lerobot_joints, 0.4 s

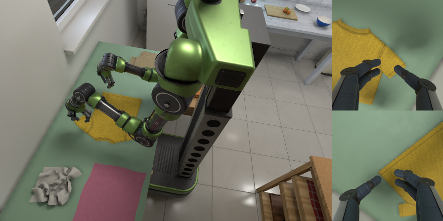R joints -14 2 112 -29 -85 -137, 507 -167 243, 0 0 -100, -83 56 0, 28, tips 0 -22 144, 12 23 146, -12 23 146. L joints -17 8 104 -18 -77 -154, 554 114 244, -1 0 -100, 98 20 -1, 29, tips 0 23 144, 12 -23 146, -12 -23 146. Torso joints 633. Base. Camera 92 625 1190, 2 -58 -82, -98 -16 9
{"right_j1.pos": -14.2, "right_j2.pos": 1.8, "right_j3.pos": 112.0, "right_j4.pos": -28.8, "right_j5.pos": -85.2, "right_j6.pos": -136.5, "right_grip.pos": 22, "right_thumb_x.pos": 0.0, "right_thumb_y.pos": -22.4, "right_thumb_z.pos": 144.3, "right_index_x.pos": 11.5, "right_index_y.pos": 22.8, "right_index_z.pos": 145.9, "right_middle_x.pos": -11.5, "right_middle_y.pos": 22.9, "right_middle_z.pos": 145.9, "left_j1.pos": -16.5, "left_j2.pos": 8.4, "left_j3.pos": 104.2, "left_j4.pos": -17.8, "left_j5.pos": -77.3, "left_j6.pos": -153.8, "left_grip.pos": 23, "left_thumb_x.pos": 0.0, "left_thumb_y.pos": 22.8, "left_thumb_z.pos": 144.3, "left_index_x.pos": 11.5, "left_index_y.pos": -22.9, "left_index_z.pos": 145.8, "left_middle_x.pos": -11.5, "left_middle_y.pos": -22.9, "left_middle_z.pos": 145.8, "t1.pos": 633.4, "forward.pos": 0.0, "left.pos": 0.0, "turn_left.pos": 0.0}

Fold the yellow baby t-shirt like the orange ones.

{"right_j1.pos": -14.9, "right_j2.pos": 2.7, "right_j3.pos": 105.1, "right_j4.pos": -28.1, "right_j5.pos": -79.0, "right_j6.pos": -135.6, "right_grip.pos": 26, "right_thumb_x.pos": 0.0, "right_thumb_y.pos": -25.3, "right_thumb_z.pos": 145.3, "right_index_x.pos": 11.5, "right_index_y.pos": 24.2, "right_index_z.pos": 146.4, "right_middle_x.pos": -11.5, "right_middle_y.pos": 24.0, "right_middle_z.pos": 146.0, "left_j1.pos": -17.4, "left_j2.pos": 12.2, "left_j3.pos": 93.8, "left_j4.pos": -17.0, "left_j5.pos": -69.6, "left_j6.pos": -154.0, "left_grip.pos": 25, "left_thumb_x.pos": 0.0, "left_thumb_y.pos": 25.1, "left_thumb_z.pos": 145.7, "left_index_x.pos": 11.5, "left_index_y.pos": -23.9, "left_index_z.pos": 146.9, "left_middle_x.pos": -11.5, "left_middle_y.pos": -23.9, "left_middle_z.pos": 146.9, "t1.pos": 633.4, "forward.pos": 0.0, "left.pos": 0.0, "turn_left.pos": 0.0}
